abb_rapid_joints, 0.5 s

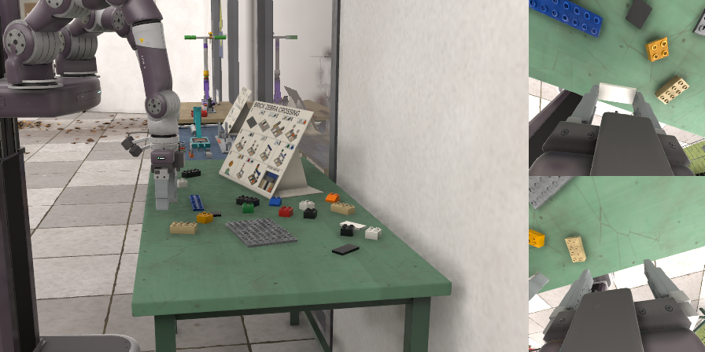R joints 23 49 22 98 0 11 -23, 397 -334 116, 0 0 -100, 0 -100 0, 94. L joints -44 62 23 76 0 19 66, 370 -111 69, 1 -1 -100, 37 -93 1, 63. Torso joints 797. Base. Camera 612 -1736 480, 1 98 -22, 100 -1 0
T_ROB_R: MoveAbsJ [23.2,49.4,22.3,97.7,0.1,10.8,-23.3], vmax, fine, tool0;
T_ROB_R: g_MoveTo 94.0;
T_ROB_L: MoveAbsJ [-44.1,61.8,22.6,75.6,0.0,19.0,65.7], vmax, fine, tool0;
T_ROB_L: g_MoveTo 63.0;
Set_torso [796.5];
Set_base [0.0,0.0,0.0];

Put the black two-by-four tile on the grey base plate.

T_ROB_R: MoveAbsJ [23.2,49.6,22.2,97.5,0.2,10.9,-23.4], vmax, fine, tool0;
T_ROB_L: MoveAbsJ [-44.1,61.9,22.4,75.4,-0.1,19.7,65.7], vmax, fine, tool0;
T_ROB_L: g_MoveTo 53.0;
Set_base [1.8,-2.4,0.3];
